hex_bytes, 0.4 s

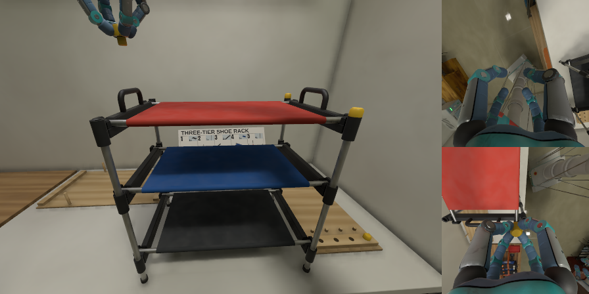R -154 -67 301, 0 100 -1, -66 0 -75, 13, tips 0 -13 121, 15 0 122, 0 14 122, -12 0 121. L -353 -7 20, -17 98 -8, -44 0 90, 40, tips 0 27 123, 27 0 123, 0 -27 123, -26 0 123. Base. Head -26 23. Camera 497, 0 39 92, 100 0 0

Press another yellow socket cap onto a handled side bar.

765AA2B0C81D7F47E4FF08008008008008008008008008007F780080F800800800800800800ADD800800800800800800800800800800800800800800800800800
